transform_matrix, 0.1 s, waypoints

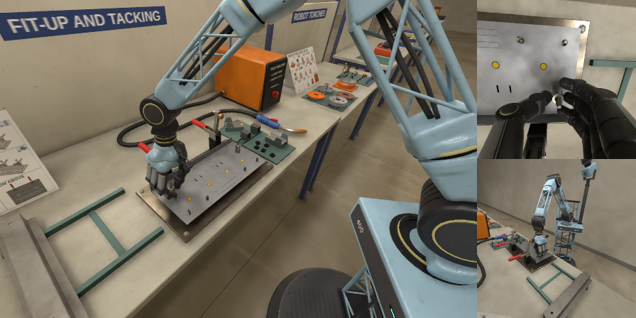R 713 -188 888, 3 7 -100, 58 81 7, 20, tips 0 -20 176, 30 13 176, 0 23 179, -30 13 176. Base. Camera 472 284 1433, 4 -77 -64, -99 -10 5
matrix: -0.816 0.577 0.034 0.713 0.578 0.813 0.065 -0.188 0.010 0.073 -0.997 0.888; gripper: 0.020; thumb: 0.000 -0.020 0.176; index: 0.030 0.013 0.176; middle: 0.000 0.023 0.179; ring: -0.030 0.013 0.176
base: 0.000 0.000 0.000

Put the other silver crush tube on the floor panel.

matrix: -0.817 0.576 0.040 0.714 0.577 0.814 0.065 -0.188 0.005 0.076 -0.997 0.889; gripper: 0.034; thumb: 0.000 -0.030 0.176; index: 0.030 0.025 0.177; middle: 0.000 0.030 0.178; ring: -0.030 0.025 0.177
